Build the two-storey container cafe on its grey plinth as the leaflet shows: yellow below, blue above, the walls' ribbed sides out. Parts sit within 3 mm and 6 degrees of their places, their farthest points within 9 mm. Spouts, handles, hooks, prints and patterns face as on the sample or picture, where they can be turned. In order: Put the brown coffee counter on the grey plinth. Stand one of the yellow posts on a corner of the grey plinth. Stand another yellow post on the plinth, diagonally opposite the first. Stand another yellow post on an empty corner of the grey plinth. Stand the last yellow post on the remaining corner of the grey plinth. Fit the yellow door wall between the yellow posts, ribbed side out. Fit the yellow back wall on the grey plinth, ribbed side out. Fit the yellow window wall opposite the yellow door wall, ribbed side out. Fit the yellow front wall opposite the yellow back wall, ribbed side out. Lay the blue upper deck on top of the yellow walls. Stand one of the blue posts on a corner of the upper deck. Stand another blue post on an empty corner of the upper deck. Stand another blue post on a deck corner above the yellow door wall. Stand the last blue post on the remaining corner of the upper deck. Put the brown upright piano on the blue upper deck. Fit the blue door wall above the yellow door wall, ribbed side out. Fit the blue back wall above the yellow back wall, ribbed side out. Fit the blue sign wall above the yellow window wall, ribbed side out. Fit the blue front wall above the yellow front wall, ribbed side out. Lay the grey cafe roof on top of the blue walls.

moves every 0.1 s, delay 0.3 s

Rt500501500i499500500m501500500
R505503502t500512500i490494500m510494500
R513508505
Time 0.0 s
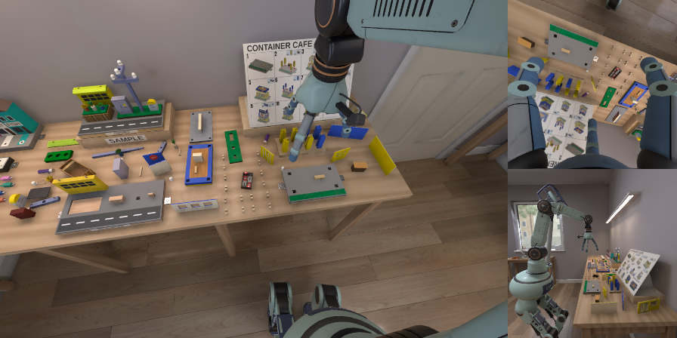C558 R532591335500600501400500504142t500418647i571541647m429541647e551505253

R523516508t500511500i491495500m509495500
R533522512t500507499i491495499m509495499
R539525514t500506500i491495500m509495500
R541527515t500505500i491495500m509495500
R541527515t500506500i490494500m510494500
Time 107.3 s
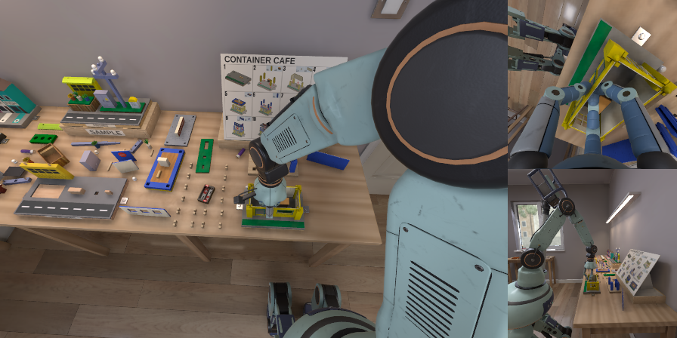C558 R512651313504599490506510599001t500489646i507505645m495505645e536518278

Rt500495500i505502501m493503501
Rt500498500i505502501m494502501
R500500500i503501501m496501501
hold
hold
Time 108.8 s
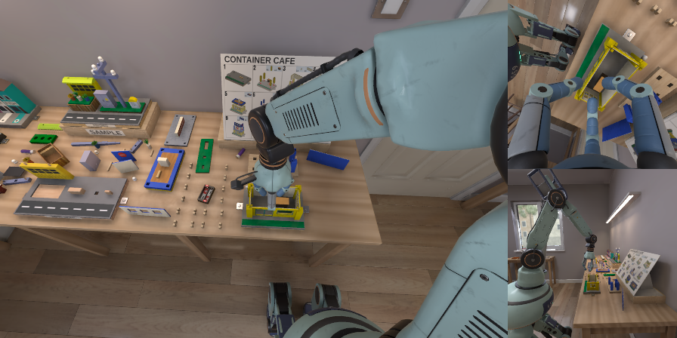C558 R512630313504599490506510599033t500475646i521513646m479513646e543510264

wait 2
B500501500
B500504500
B499508500
B499512500
B499516500
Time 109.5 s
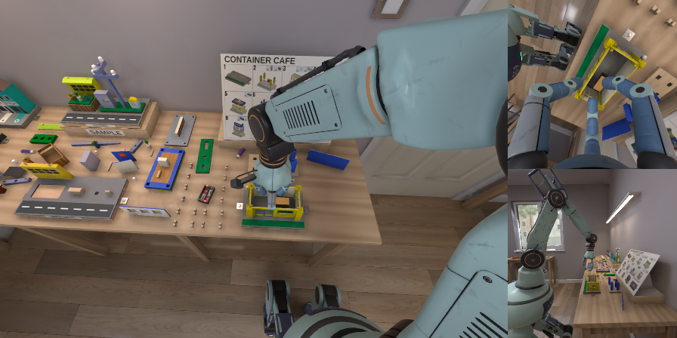C558 R512630313504599490506510599033t500475646i521513646m479513646e543510264

B499520500
B499523500
B498526500
B498529500
B498531500
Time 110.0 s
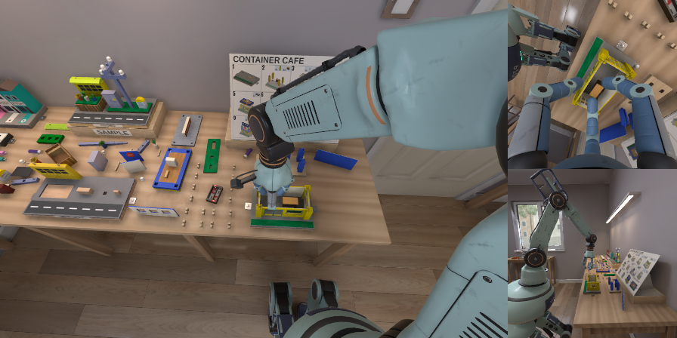C558 R512630313505599490506510599033t500475646i521513646m479513646e543510264

B498533500
B498535500
B498536500
B498537500
B498538500
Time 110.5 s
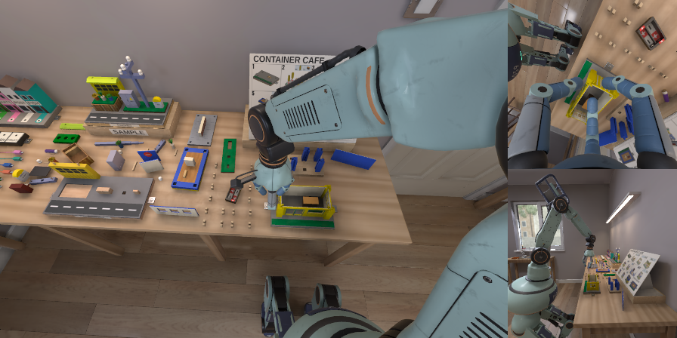C558 R512630313505599490506510599033t500475646i521513646m479513646e545510264

B498538500
B498538500
B497537500
B497535500
B498534500
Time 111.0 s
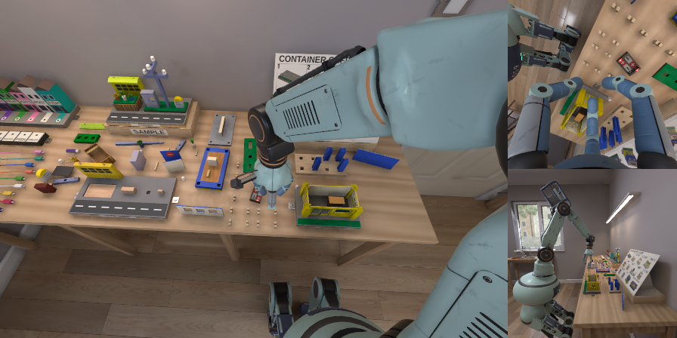C558 R512630313505599490506510599033t500475646i521513646m479513646e543510264

B499531500
B499530500
B498527500
B498524500
B499520500
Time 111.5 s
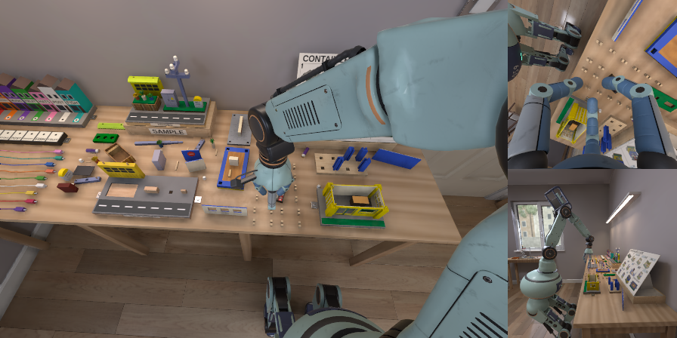C558 R512630313505599490506510599033t500475646i521513646m479513646e544510264

B499515500
B499512500
B499508500
B500504500
hold
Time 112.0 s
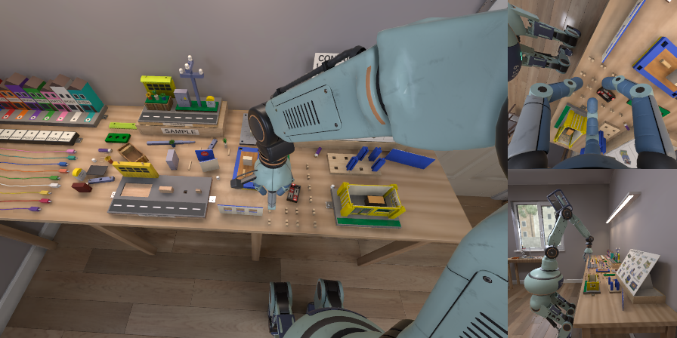C558 R512630313505599490506510599033t500475646i521513646m479513646e543510264

hold
hold
hold
hold
hold
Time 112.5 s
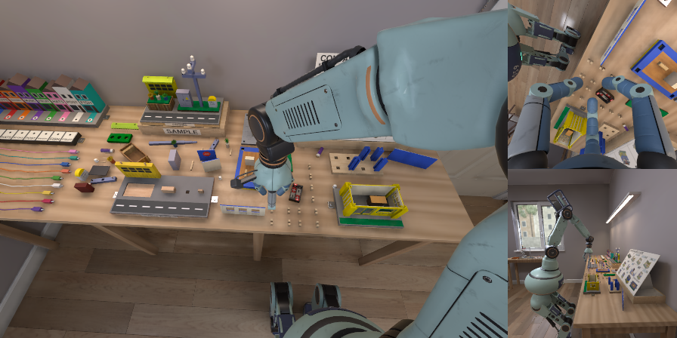C558 R512630313505599490506510599033t500475646i521513646m479513646e543510264

R498502508500493500500
R495504518501484501500
R491506529502475502500
R489507536502468502500
R489508539502464502500
R489508540502464502500
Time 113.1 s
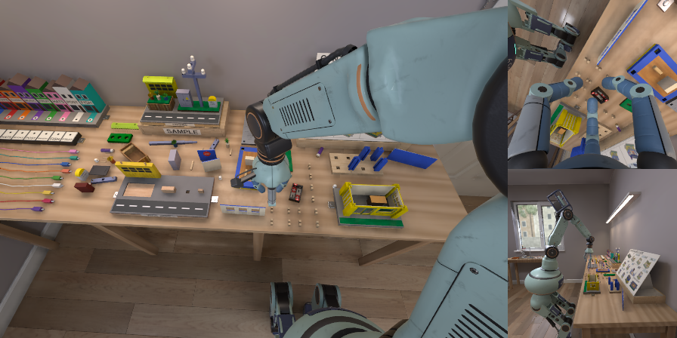C558 R511631318505599491490509599033t500475646i521513646m479513646e540512268

R489508539502464503500
R488508539501464503500
R488508540501464503500
R489509540501464503500
R490513539501465503500
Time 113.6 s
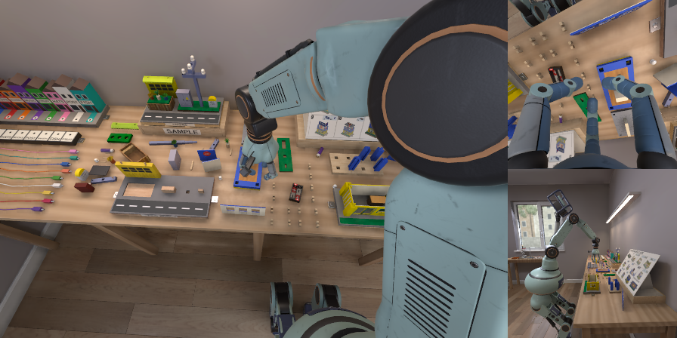C558 R505635340505600497430505571033t500475646i521513646m479513646e534522282

R490518536501467503500
R493521523501478502500
R497521510501490501500
R499513502
hold
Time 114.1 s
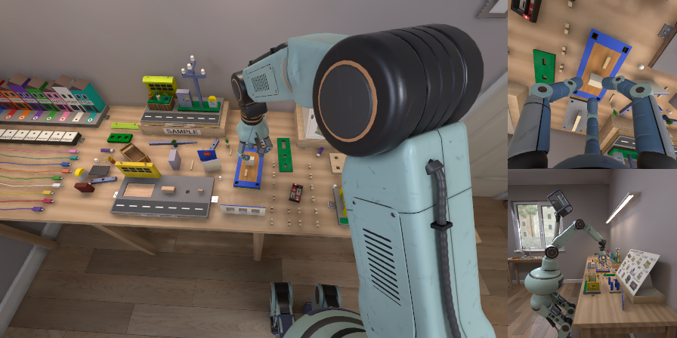C558 R499644361501600499401501514033t500475646i521513646m479513646e529535295

R500500500
hold
R500501500
R501506501
R501513501
R501516501
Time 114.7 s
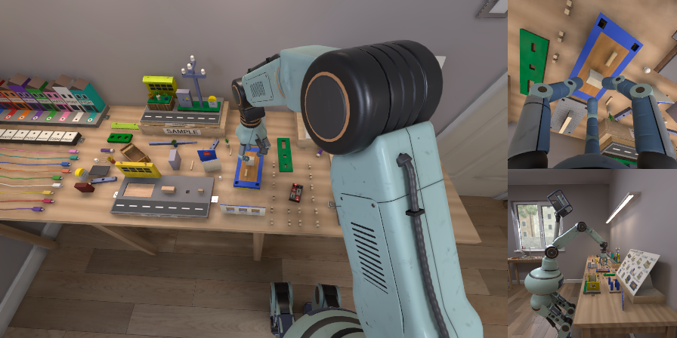C558 R498647362500600500401500511033t500475646i521513646m479513646e529537296

R500516500
R500513500
R500511499
R500507500
R500503500
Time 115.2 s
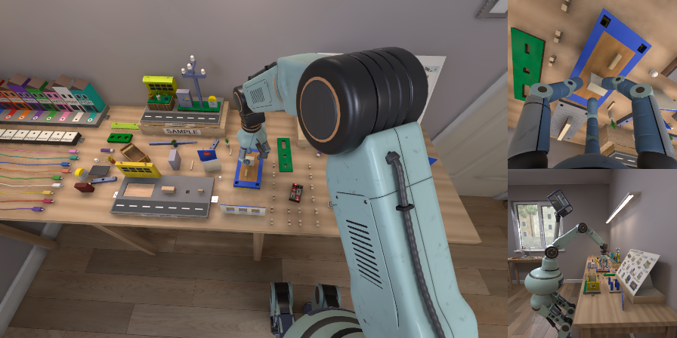C558 R499654362500600500401500511033t500475646i521513646m479513646e528540299

R500501500
hold
hold
Rt500504500i497498500m503498500
hold
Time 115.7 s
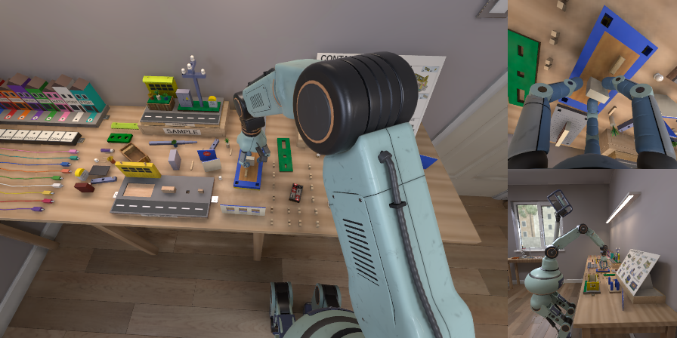C558 R499657362500600500401500511033t500475646i521513646m479513646e528541300

Rt500504500i497498500m503498500
Rt500504500i496498500m504498500
Rt500504500i497498500m504498500
Rt500504500i497498500
Rt500504500i496498500m504498500
Rt500504500i496498500m504498500
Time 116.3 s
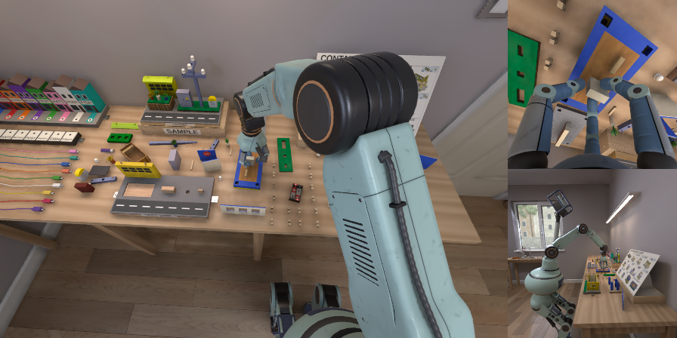C558 R499657362500600500401500511022t500481646i517510646m483510646e528541300

Rt500504500i496498500m504498500
Rt500500501i501500500m501499500
Rt500504497i493496496m506496496
Rt500510495i486492492m513492492
Rt500514492i480489488m518490488
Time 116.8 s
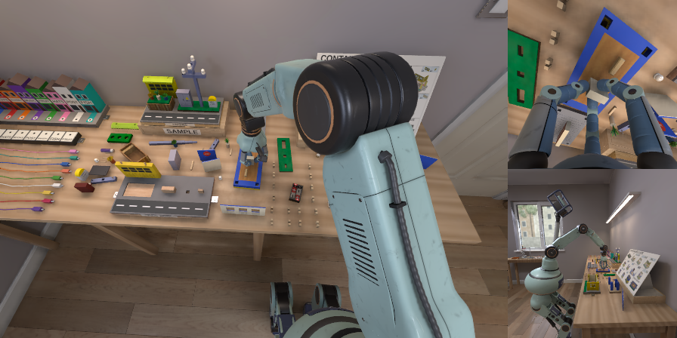C558 R499656362500600500401500511015t500485647i515508647m486508647e528541300

Ri482491489
Rt500509495m518493490
Ri482494490m518494491
hold
R500499500m518495490
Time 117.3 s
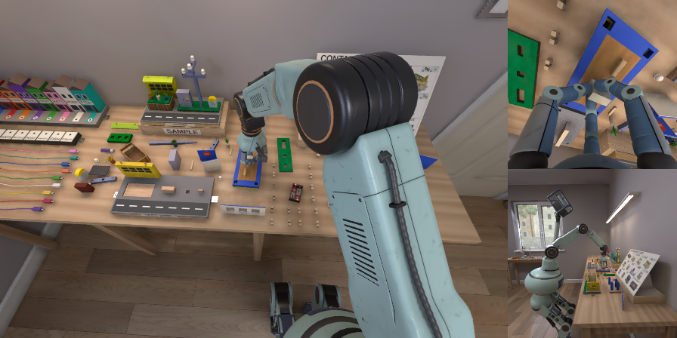C558 R499657362500600500401500511007t500491644i512505645m488504645e528541300

R500493500i482495490
R500484500
R500472500
R500463500
R501455499500501500500i481496490m519496490
R504451498500502500500
R515455494500507501500t500507496i480496489
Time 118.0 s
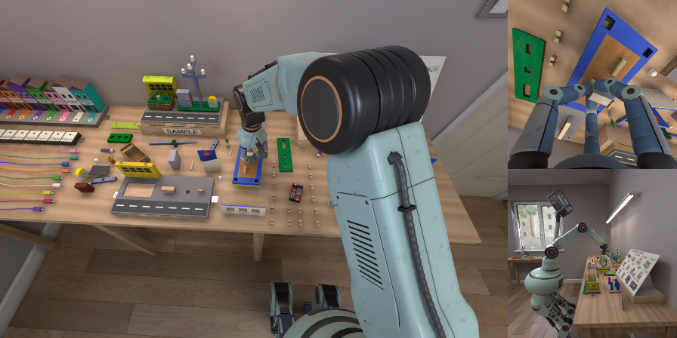C558 R499647362500600500401500511007t500491644i512505645m488505645e529536296

R527463490500513501500
R538477485499517500500
R545489482499521500500t500506497m519496490
R547497480500522500500
R548499480500522500500
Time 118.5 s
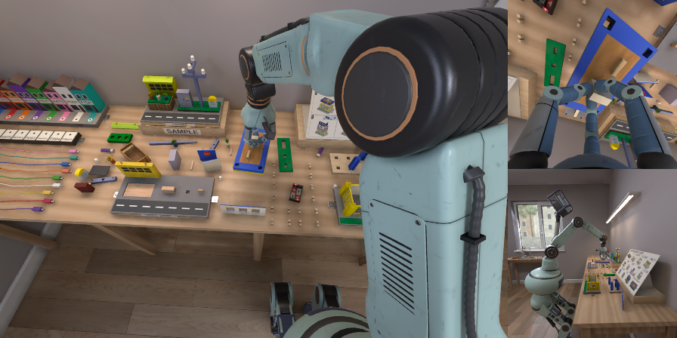C558 R509624358499600501404499529007t500491644i512505645m488505645e538523285

R548500480500522500500m520496489
R548500481500523500500i480496489
R547499481499523500500t500505497m520497489
R547499480499522500500
R548500480500522500500
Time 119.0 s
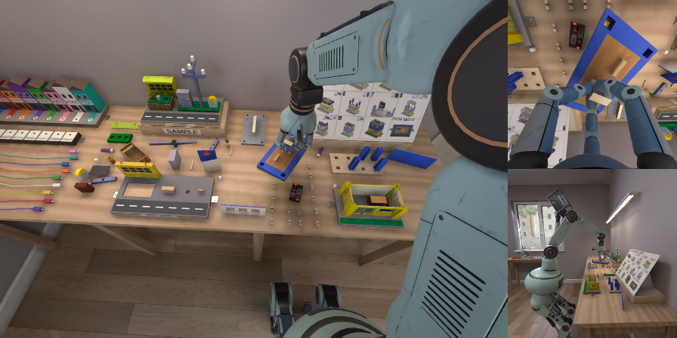C558 R536623347498600502425498566007t500491644i512505645m488505645e549514274

R548500480500522500500t500505498
R548500480500522500500t500504498i480497489
R547500481500522499500
R547500481500522499500i479497489m520497489
R548500480500523500500
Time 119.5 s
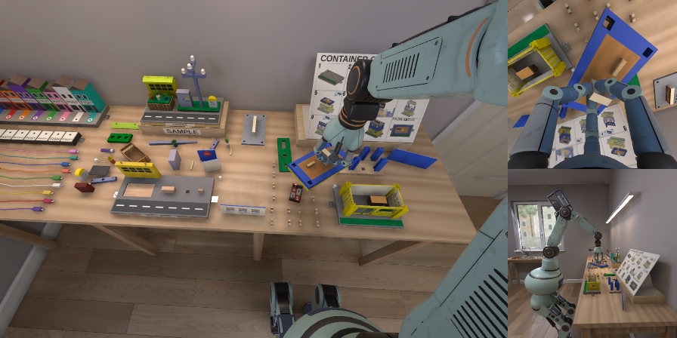C558 R562623336498600502459497591008t500491644i512506645m488506645e556510265

R547502481500522500500
R542505483500520499500
R528512488500513499500t500503499
R512516495500506499500m521497489
R503511499
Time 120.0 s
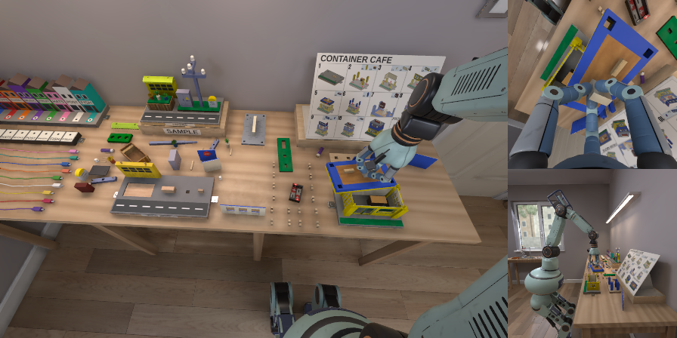C558 R587624326499600504499496600008t500491644i512506645m488506645e560508261

hold
hold
R500500500
Rt500502498
R503502497m521498489
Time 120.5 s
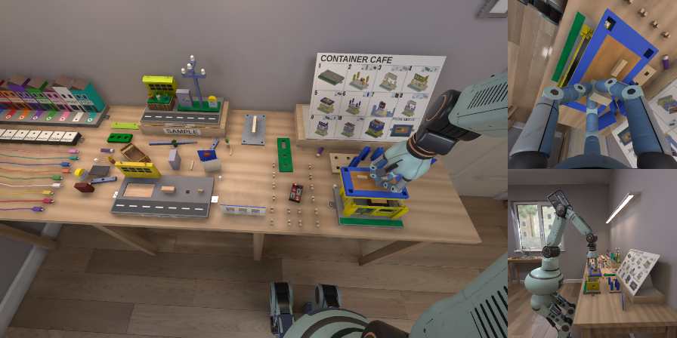C558 R591629324500600504504496600008t500491644i512506645m488506645e562509263

R506503494499500500500t500502499i478497488
R510504491
R511505490499500500500
R509504491
R507503494499500500500
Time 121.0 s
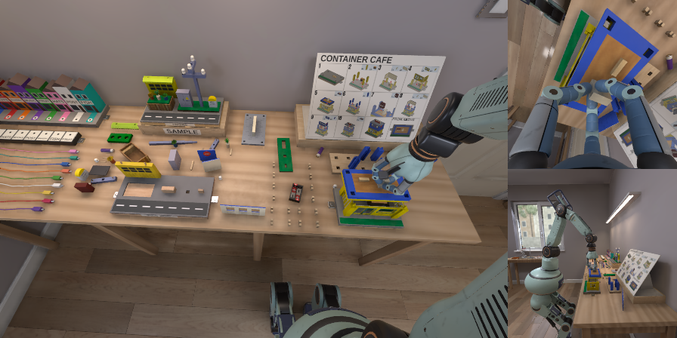C558 R593630322500600503504497600008t500491644i512506645m488506645e563509263

R504503497
R502504499
R500505500
R500505500
R500504500
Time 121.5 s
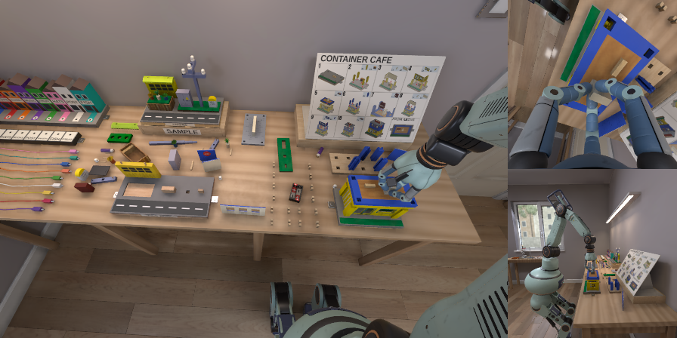C558 R596633319499600502504498600008t500491644i512506645m488506645e564510264

R500504500
R500504500
R500504500
R500505500
R500505499
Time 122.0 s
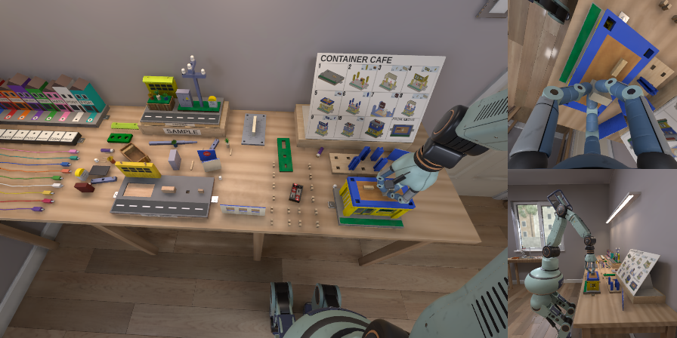C558 R596635319499600502504498600008t500491644i512506645m488506645e565511265

R500504499
R500504500
hold
hold
hold
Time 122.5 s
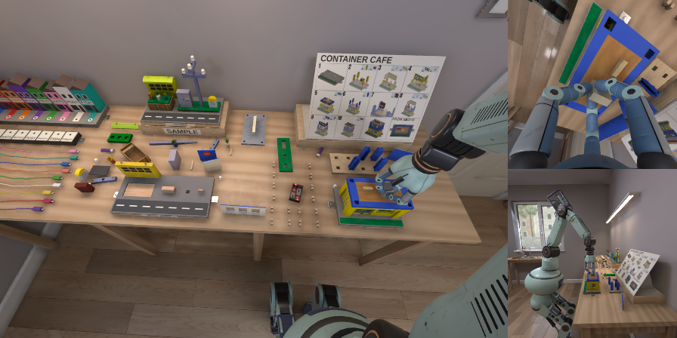C558 R596636319500600502504498600008t500491644i512506645m489506645e565511266

Rt500501499i483498492m516498492
Rt500501500i494499498m506499498
Rt500499500i501500500m499500500
Rt500497500i502502500m498502500
Rt500495500i504503500m496503500
Rt500488501i508506500m492506500
Rt500489502i508507501m491507501
Ri504504501m495504501
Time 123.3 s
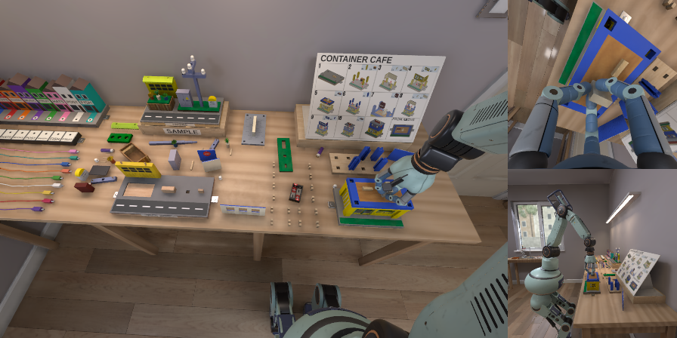C558 R596637319499600502504498600013t500488644i515507645m486507645e566511267

Rt500496501m498502501
Rm500500501
hold
hold
R500489500
R501477502
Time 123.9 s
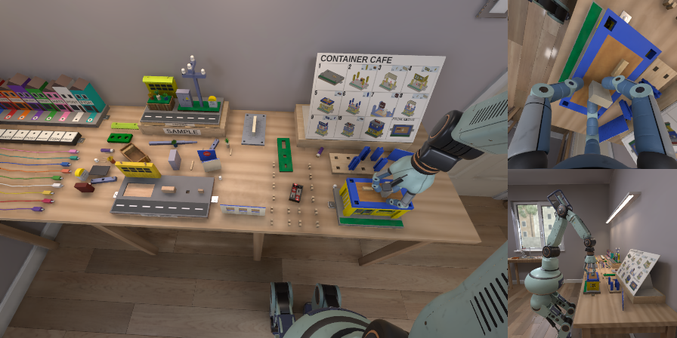C558 R596637319499600502504498600032t500476646i521512646m479512646e566511267

R504468510
R509469521
R515488534499500500500
R519510544
R520521548
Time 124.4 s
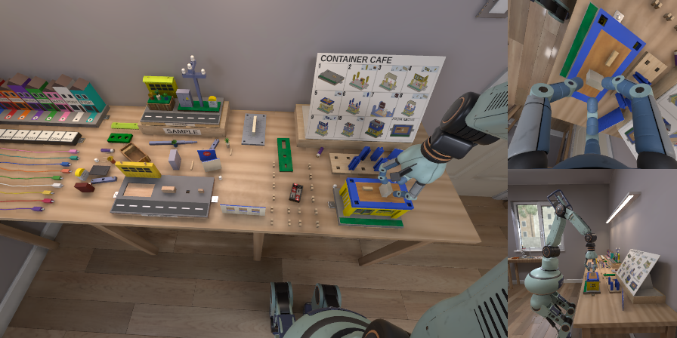C558 R599624326500600502504498600032t500476646i521512646m479512647e564510263

R520523546
R520523546500500499500
R518522543
R513522532
R507519517
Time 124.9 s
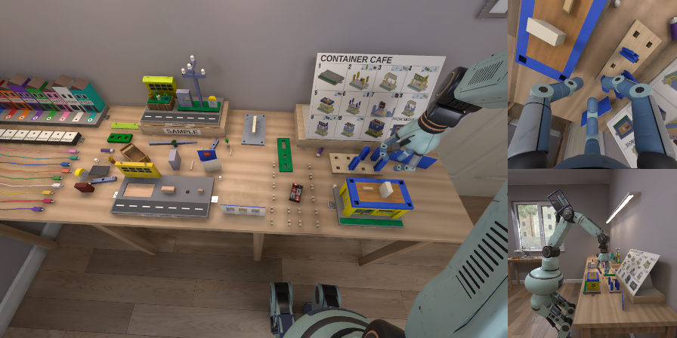C558 R610635350500600500505500600032t500476646i521512646m479512647e574524284

R503512507
hold
R500500500
hold
R500501500
